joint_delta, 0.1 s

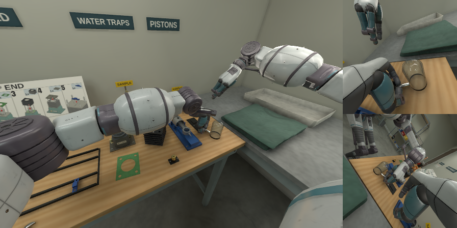R joints -20 90 69 87 132 -88 -102, 613 -618 141, 36 8 -93, -10 99 4, 20, tips 22 30 153, 23 86 155, 8 54 93. L joints 122 -8 -91 89 70 -54 38, 546 -463 1, -12 -7 -99, -39 92 -2, 0, tips 24 -43 133, 27 -71 135, 8 -54 86. Torso joints 267. Base. Camera 254 -50 416, 69 -48 -55, -57 -82 0

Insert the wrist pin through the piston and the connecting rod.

R500500500500500500500501t500500500i500500500m500500500 L501500501500502498499500t500498499i500501500m500500496 B500500500
